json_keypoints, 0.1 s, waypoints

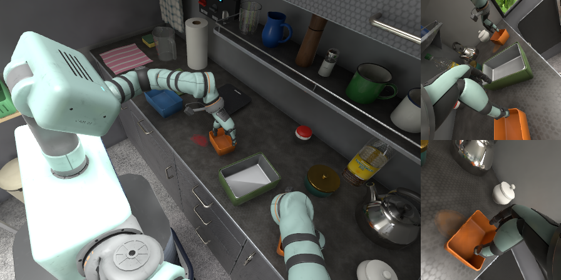R 475 -353 76, -5 7 -100, 56 -82 -9, 36, tips 13 6 105, 13 73 105, 5 37 63. L 470 39 134, 2 -3 -100, -38 93 -3, 43, tips 13 -2 105, 13 -77 106, 5 -37 62. Camera 142 -368 768, 35 52 -78, 85 -53 2
{"right": {"points": [481.0, -360.8, 195.3, 459.0, -329.7, 78.2, 490.4, -375.5, 73.3], "thumb": [12.9, 6.1, 104.8], "index": [13.0, 72.5, 105.5], "middle": [5.3, 36.6, 62.5]}, "left": {"points": [468.3, 41.9, 253.9, 458.4, 67.7, 133.0, 482.0, 9.6, 134.9], "thumb": [13.1, -1.9, 105.0], "index": [12.9, -77.4, 105.5], "middle": [5.2, -37.1, 62.2]}}

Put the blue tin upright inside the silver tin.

{"right": {"points": [480.7, -360.6, 195.2, 458.7, -330.3, 77.8, 490.8, -375.8, 73.3], "thumb": [13.0, 6.0, 104.8], "index": [13.0, 72.7, 105.5], "middle": [5.3, 36.7, 63.0]}, "left": {"points": [457.2, 119.9, 253.0, 439.8, 143.6, 132.3, 477.5, 91.4, 133.8], "thumb": [13.1, -0.4, 104.7], "index": [12.9, -78.7, 105.4], "middle": [5.2, -37.3, 62.6]}}
